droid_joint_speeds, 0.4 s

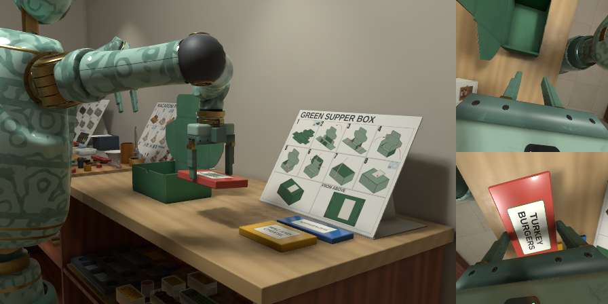R joints 117 64 -112 121 121 -96 -2, 429 -291 123, 0 0 -100, 100 -6 0, 94. L joints 100 58 -68 109 149 -116 1, 461 227 262, -1 -35 -94, -100 4 0, 40. Torso joints 266. Base. Camera -249 -1223 327, 61 78 -13, 79 -62 0

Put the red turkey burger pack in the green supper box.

[-0.05, -0.75, 0.11, -0.32, 0.12, 0.11, 0.38, 0.16, 0.00, 0.00, 0.00, 0.00, 0.00, 0.00, 0.00, 0.63, 0.000, 0.000, 0.000, 0.000]
